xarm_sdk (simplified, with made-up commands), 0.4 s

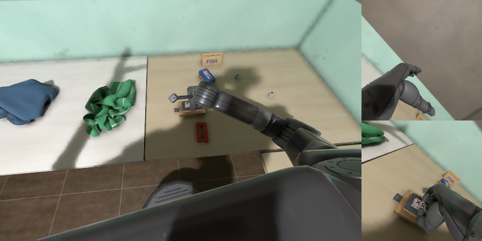R 462 -170 835, 2 0 -100, 99 -13 2, 6, tips 18 32 106, 18 61 108, 6 45 62, -10 43 56, -22 42 51. L 398 269 1281, 40 -91 8, -91 -40 -11, 96, tips 15 12 123, 21 -106 124, 4 -106 125, -13 -107 122, -28 -104 102. Base. Head -14 57. Camera 72 -16 1385, 50 -13 -86, -25 -97 1
right.set_servo_cartesian([462.0, -169.9, 834.9, 178.6, -0.2, 82.6])
right.set_gripper_position(54)
right.move_thumb(17.7, 31.9, 106.5)
right.move_index(17.9, 60.6, 108.4)
right.move_middle(6.4, 45.3, 62.5)
right.move_ring(-9.9, 42.8, 55.8)
right.move_little(-21.8, 41.9, 51.2)
left.set_servo_cartesian([398.3, 269.1, 1281.0, -52.8, -82.2, 166.5])
left.set_gripper_position(850)
left.move_thumb(15.0, 12.0, 123.1)
left.move_index(21.1, -105.7, 124.2)
left.move_middle(4.0, -106.2, 125.3)
left.move_ring(-12.6, -106.9, 121.5)
left.move_little(-28.2, -104.4, 102.2)
base.move(0.0, 0.0, 0.0)
head.move(-14.3, 57.3)

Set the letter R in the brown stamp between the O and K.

right.set_servo_cartesian([462.1, -170.0, 834.6, 178.7, -0.2, 82.6])
right.set_gripper_position(119)
right.move_thumb(16.7, 26.1, 106.6)
right.move_index(17.1, 65.5, 108.4)
right.move_middle(6.4, 45.3, 62.4)
right.move_ring(-10.0, 43.0, 55.5)
right.move_little(-21.0, 41.0, 52.0)
left.set_servo_cartesian([398.5, 269.1, 1280.8, -53.3, -82.3, 167.0])
head.move(-14.5, 57.3)
